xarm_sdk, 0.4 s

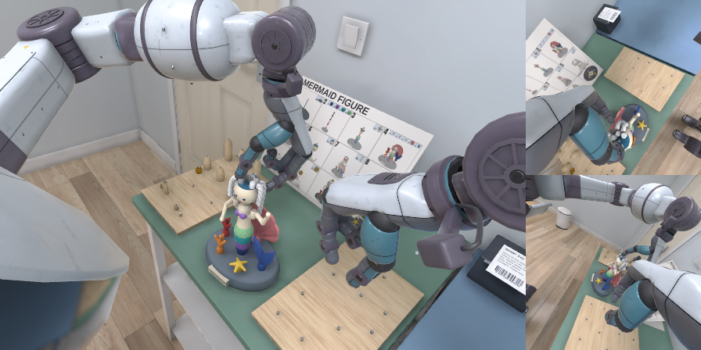R 517 -58 272, 0 -2 -100, 19 98 -2, 8, tips 21 38 153, 23 78 155, 9 54 92. L 586 182 231, -51 23 -83, -76 34 56, 33, tips 20 -20 153, 22 -91 155, 9 -54 93. Camera 239 -167 609, 57 56 -60, 74 -67 8
right.set_servo_cartesian([517.1, -58.4, 272.2, -178.9, 0.1, 168.9])
right.set_gripper_position(54)
right.move_thumb(21.3, 38.4, 153.0)
right.move_index(23.3, 78.4, 155.1)
right.move_middle(8.9, 54.3, 92.4)
left.set_servo_cartesian([586.3, 181.6, 230.6, 145.8, 0.0, -114.1])
left.set_gripper_position(232)
left.move_thumb(20.2, -19.5, 153.4)
left.move_index(21.9, -90.8, 154.7)
left.move_middle(8.7, -54.2, 92.8)

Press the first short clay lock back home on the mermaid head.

right.set_servo_cartesian([517.6, -58.6, 271.9, -178.9, 0.1, 168.9])
right.set_gripper_position(55)
right.move_thumb(21.3, 38.3, 153.0)
right.move_index(23.2, 78.5, 155.1)
right.move_middle(8.9, 54.3, 92.5)
left.set_servo_cartesian([587.1, 181.9, 231.8, 146.1, 0.0, -114.1])
left.set_gripper_position(98)
left.move_thumb(22.6, -29.2, 153.1)
left.move_index(21.7, -90.2, 154.7)
left.move_middle(8.7, -54.7, 92.7)
